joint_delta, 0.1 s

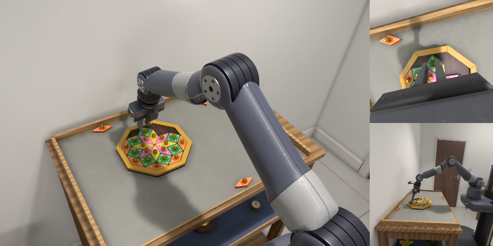R joints -6 64 51 -1 48 1, 726 64 62, 28 2 -96, 8 -100 0, 20. Torso joints 503. Base. Camera -41 414 831, 61 -41 -67, -53 -85 4

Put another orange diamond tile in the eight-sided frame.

R475523448491499524500 B500500500
